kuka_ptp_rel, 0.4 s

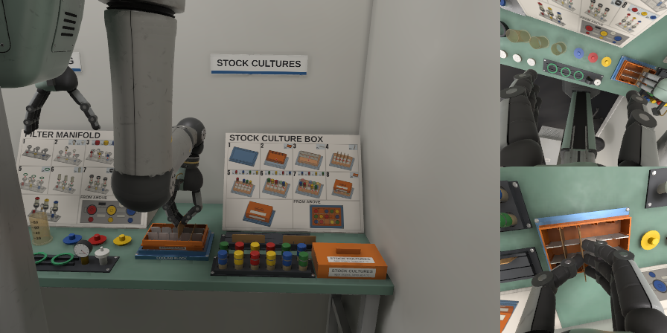R joints -3 -5 11 99 13 -101 -100, 417 -264 85, -8 14 -99, 25 96 12, 0, tips 0 -8 144, 23 6 146, 0 6 146, -23 7 146. L joints 100 12 -106 99 -75 7 -94, 486 13 334, 0 0 -100, 0 -100 0, 126, tips 0 76 145, 23 -74 147, 0 -74 147, -23 -74 147. Torso joints 931. Base. Camera -487 -269 529, 93 -18 -32, -19 -98 1

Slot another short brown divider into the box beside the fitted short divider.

R: PTP_REL {A1 -3.73, A2 -2.57, A3 1.32, A4 1.62, A5 -0.67, A6 8.00, A7 -1.83}
R: SET_middle({middle_x 0.0, middle_y -1.2, middle_z -1.2})
L: PTP_REL {A1 -0.02, A2 -0.05, A3 -0.03, A4 -0.15, A5 0.01, A6 0.04, A7 -0.10}
